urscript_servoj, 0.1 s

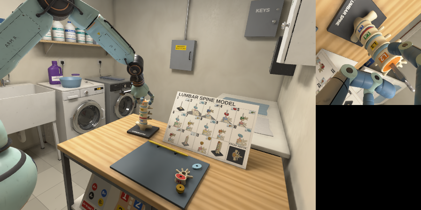R joints 33 31 96 42 34 -75, 558 -269 1034, 48 8 -87, 86 15 49, 58, tips 0 28 102, 36 21 146, -36 21 147. Torso joints 317. Base. Camera -236 -671 1314, 89 35 -30, 38 -92 6
servoj([0.5844, 0.5444, 1.6741, 0.7296, 0.5905, -1.3043])
rq_move(151)
set_thumb([0.000, 0.028, 0.102])
set_index([0.036, 0.021, 0.146])
set_middle([-0.036, 0.021, 0.147])
set_torso([0.317])
set_base([0.000, 0.000, 0.0000])

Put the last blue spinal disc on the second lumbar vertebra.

servoj([0.6366, 0.5815, 1.6128, 0.5501, 0.6834, -1.2280])
set_thumb([0.000, 0.029, 0.102])
set_base([0.000, 0.000, -0.0002])
